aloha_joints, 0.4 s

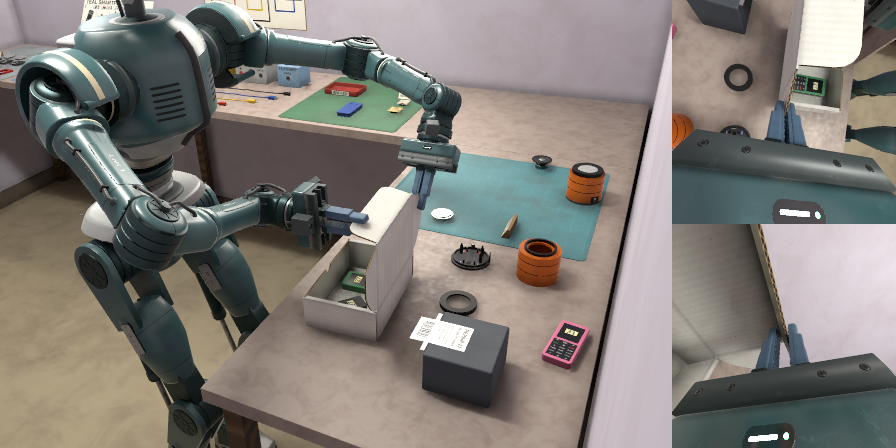R joints 68 24 -110 112 -32 -96 17, 510 -56 206, 100 0 4, -4 1 100, 13. L joints 74 42 -80 78 110 -66 -61, 542 138 160, 1 -59 -81, -100 -1 0, 2. Torso joints 441. Base. Camera 924 -888 738, -42 76 -49, 89 46 -5
[1.288, 0.725, -1.401, 1.359, 1.918, -1.157, -1.071, 0.02, 1.179, 0.425, -1.920, 1.952, -0.550, -1.682, 0.296, 0.12, 0.441, 0.000, 0.000, 0.000]

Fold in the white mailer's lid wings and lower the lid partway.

[1.285, 0.726, -1.396, 1.358, 1.927, -1.156, -1.079, 0.00, 1.331, 0.488, -1.576, 2.110, 0.322, -1.619, 0.018, 0.33, 0.441, 0.000, 0.000, 0.000]
